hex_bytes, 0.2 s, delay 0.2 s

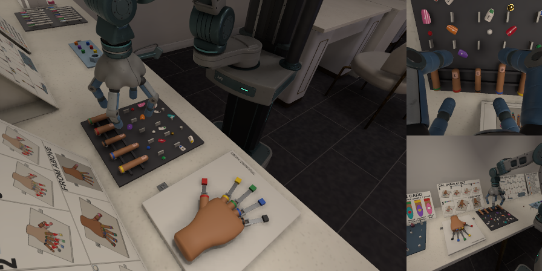R -170 391 483, -6 99 8, -12 8 -99, 91, tips 0 -53 158, 57 0 158, 0 57 158, -57 0 158. Base. Camera 510, 6 70 71, 100 -9 0

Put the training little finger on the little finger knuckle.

77989D88E81C7E87F4A8180086980179A80080180079A801866800801800800800
